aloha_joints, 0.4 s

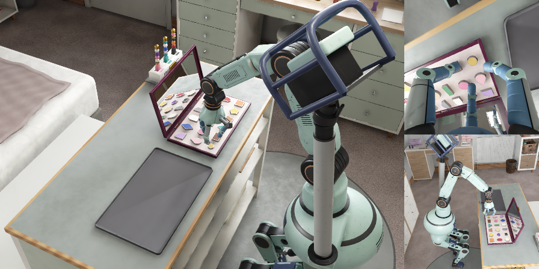R joints 11 9 115 3 44 -49, 396 -82 72, 2 -1 -100, 81 59 1, 49, tips 0 -33 146, 28 16 146, -28 17 146. Torso joints 157. Base. Camera -97 1076 1272, 30 -66 -69, -90 -44 2
[0.198, 0.163, 1.999, 0.050, 0.770, -0.862, 0.35, 0.000, -0.033, 0.146, 0.028, 0.016, 0.146, -0.028, 0.017, 0.146, 0.157, 0.000, 0.000, 0.000]

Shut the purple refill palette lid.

[0.295, 0.121, 1.826, 0.082, 0.910, -1.109, 0.35, 0.000, -0.032, 0.146, 0.028, 0.016, 0.146, -0.028, 0.017, 0.146, 0.157, 0.000, 0.000, 0.000]
